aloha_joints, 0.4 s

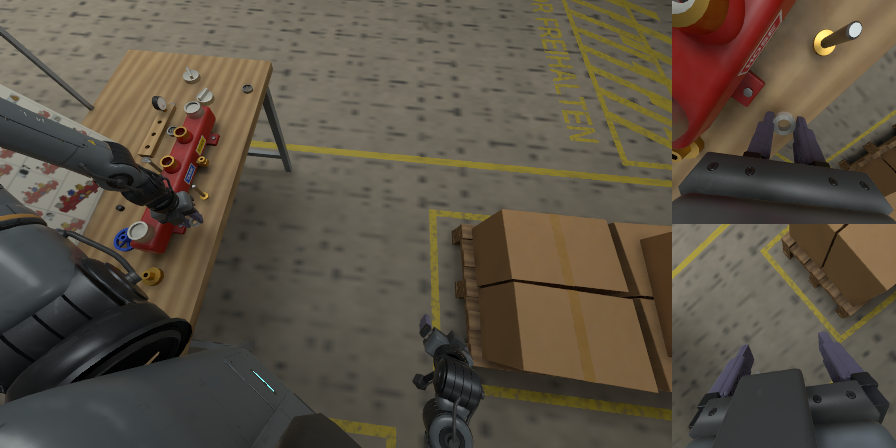R joints -29 18 -13 131 5 -72 17, 349 -220 853, 48 0 -88, 0 -100 0, 94. L joints -15 119 -58 121 -13 -2 -14, 161 558 879, 0 0 -100, 87 -49 0, 29. Torso joints 467. Base. Head 37 69. Camera 205 34 1575, 29 22 -93, 60 -80 0
[-0.270, 2.081, -1.008, 2.104, -0.223, -0.034, -0.239, 0.31, -0.503, 0.316, -0.233, 2.293, 0.091, -1.260, 0.303, 1.00, 0.467, 0.000, 0.000, 0.000, 0.647, 1.200]

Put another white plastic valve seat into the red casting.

[-0.238, 2.222, -1.003, 1.969, -0.224, 0.241, -0.230, 0.21, -0.503, 0.315, -0.232, 2.298, 0.090, -1.266, 0.302, 1.00, 0.466, 0.000, 0.000, 0.000, 0.647, 1.200]
